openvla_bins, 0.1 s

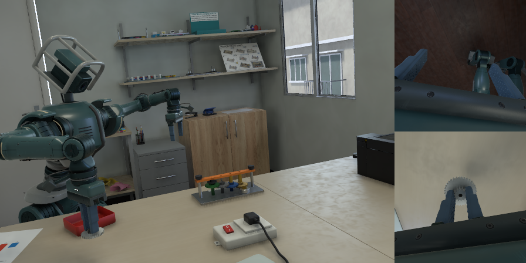R -273 244 901, 9 98 17, -74 -4 67, 20. L -102 23 1756, 10 98 17, -28 19 -94, 110. Base. Camera 1233, -10 -98 -17

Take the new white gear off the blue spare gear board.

144 122 143 129 144 131 32 128 128 128 128 128 128 255 128 128 128
